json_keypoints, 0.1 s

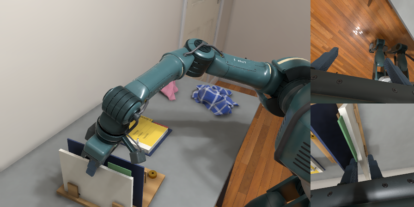R 604 -13 154, 30 -16 -94, 48 88 0, 28. L 273 390 295, 0 0 -100, 0 -100 0, 110. Base. Camera 531 490 645, -10 -85 -52, -99 8 7
{"right": {"points": [568.2, 6.6, 267.0, 592.7, -33.8, 154.1, 615.6, 8.0, 154.2]}, "left": {"points": [272.8, 390.2, 415.1, 272.9, 325.1, 295.2, 272.9, 455.1, 295.1]}, "base": [0.0, 0.0, 0.000]}

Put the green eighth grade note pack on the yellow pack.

{"right": {"points": [568.6, 5.7, 260.9, 593.1, -34.7, 148.1, 616.1, 7.1, 148.2]}, "left": {"points": [272.7, 390.1, 415.2, 272.7, 325.1, 295.2, 272.7, 455.1, 295.1]}, "base": [-0.1, 0.0, 0.000]}
